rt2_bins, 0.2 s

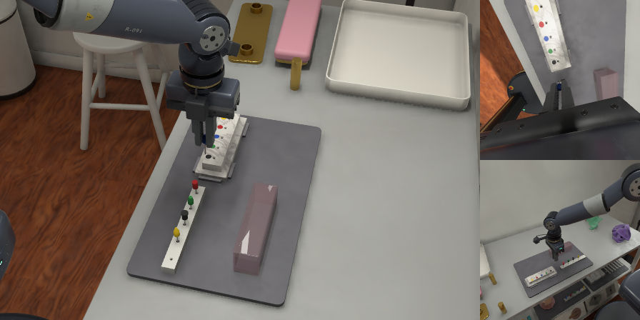R 423 380 117, -1 -1 -100, 100 4 -1, 9. Camera 691 -339 833, -19 68 -71, 96 27 0

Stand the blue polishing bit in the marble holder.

0 128 164 128 128 128 128 241
